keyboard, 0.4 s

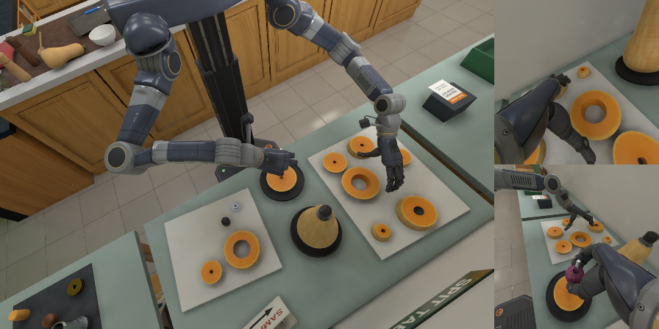R 17 677 393, 12 88 45, 96 0 -26, 35, tips 15 22 124, 24 71 126, 5 73 125, -10 43 56, -22 42 51. L 333 788 369, -29 94 -18, -35 7 93, 96, tips 15 34 108, 21 -127 109, 4 -129 110, -13 -128 107, -29 -121 88. Base. Camera 866, -12 87 48, 99 14 0

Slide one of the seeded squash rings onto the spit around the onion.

R> f74 x15 L> a28 f17 s13 e13 thumb 0 -3 4 index 0 4 4 middle 0 5 5 ring 0 5 4 little 1 7 7
